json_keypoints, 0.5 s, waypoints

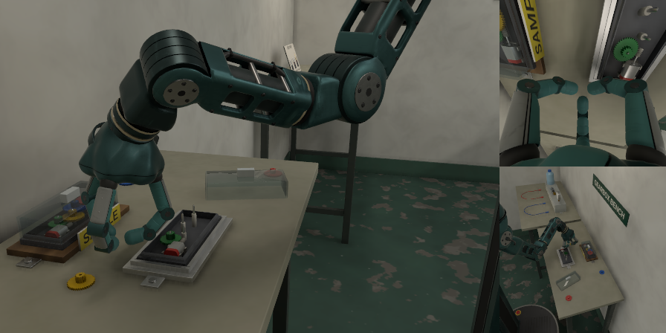R 402 404 38, 10 13 -99, -97 23 -7, 18, tips 0 -17 136, 15 8 136, -15 9 137. Base. Camera 37 798 315, 39 -86 -32, -91 -41 1
{"arm": {"points": [390.6, 388.2, 156.0, 420.5, 399.6, 38.9, 384.0, 408.2, 36.4], "thumb": [0.0, -17.2, 136.3], "index": [14.7, 8.5, 136.4], "middle": [-14.9, 8.6, 136.8]}, "base": [0.0, 0.0, 0.000]}

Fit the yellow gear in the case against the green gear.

{"arm": {"points": [424.4, 445.5, 150.5, 442.7, 445.5, 30.5, 405.4, 445.7, 30.6], "thumb": [0.0, -17.3, 136.4], "index": [15.0, 8.2, 136.4], "middle": [-14.3, 8.2, 136.7]}}
